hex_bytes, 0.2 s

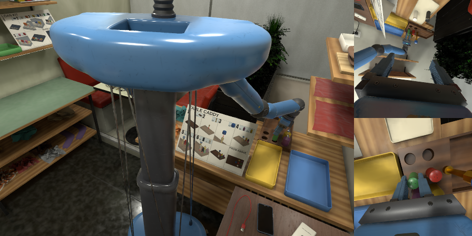R 654 808 1057, -20 97 12, 51 0 86, 29. L 118 478 1215, 83 53 -16, 19 0 98, 94. Base. Camera 915, 1 56 83, 100 -2 0

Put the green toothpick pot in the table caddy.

7E27FD80E800800800BA9800800800800800800000800800800
